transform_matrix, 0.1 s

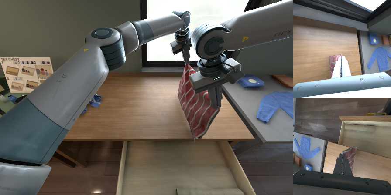R 420 -272 1110, -2 -46 -89, -6 89 -46, 3. L 767 -249 1109, 28 -42 -86, 7 -89 45, 3. Base. Head 0 45. Camera 138 -3 1433, 70 0 -71, 0 -100 0
right matrix: -0.998 -0.059 -0.022 0.420 -0.043 0.887 -0.459 -0.272 0.046 -0.458 -0.888 1.110; gripper: 0.003
left matrix: 0.957 0.066 0.283 0.767 0.185 -0.889 -0.419 -0.249 0.224 0.453 -0.863 1.109; gripper: 0.003
base: 0.000 0.000 0.000
head: 0.001 0.787

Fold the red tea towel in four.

right matrix: -0.999 -0.006 -0.050 0.412 0.018 0.885 -0.464 -0.272 0.047 -0.465 -0.884 1.107; gripper: 0.006
left matrix: 0.965 0.009 0.262 0.760 0.131 -0.883 -0.450 -0.271 0.227 0.468 -0.854 1.105; gripper: 0.001
head: 0.001 0.784
